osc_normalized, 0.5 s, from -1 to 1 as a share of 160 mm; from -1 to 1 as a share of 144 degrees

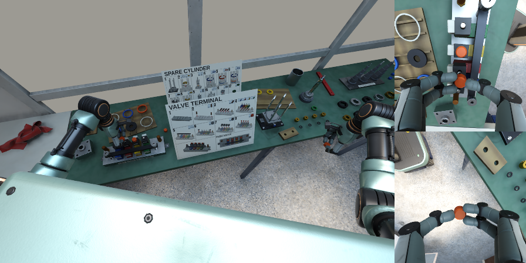R 519 -509 141, 0 0 -100, 97 -22 0, 12, tips 0 -17 130, 12 12 131, -12 12 131. L 401 417 125, 0 0 -100, -92 -39 0, 12, tips 0 17 129, 12 -13 130, -12 -12 130. Base. Camera 117 11 788, 50 9 -86, 17 -99 0

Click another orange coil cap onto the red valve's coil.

[0.002, 0.001, 0.000, 0.000, 0.000, 0.000, 1.00, 0.000, 0.000, 0.000, 0.000, 0.000, 0.000, 0.000, 0.000, 0.000, 0.006, 0.000, 0.046, 0.005, -0.005, -0.007, 1.00, 0.000, 0.000, 0.000, 0.000, 0.000, 0.000, 0.000, 0.000, 0.000, -0.002, 0.000, 0.000]
